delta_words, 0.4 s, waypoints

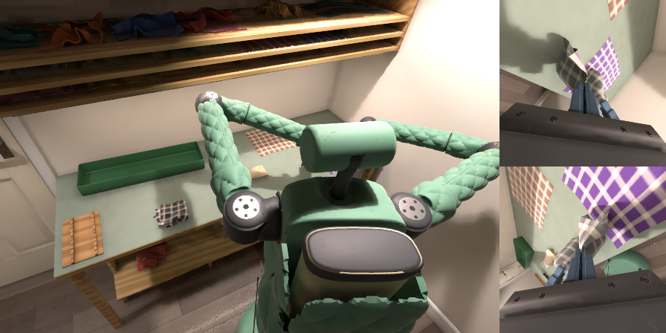R 497 905 1150, -58 81 10, 79 59 -14, 2. L 391 905 1102, 29 81 52, 39 -59 70, 2. Base. Camera 1045, 3 68 74, 100 -4 0

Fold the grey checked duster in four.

R left 7 down 1 near 1 ccw 16 tipleft 3 open 2 L right 3 down 1 away 4 tipaway 2 cw 16 tipright 2 open 2 B500500500
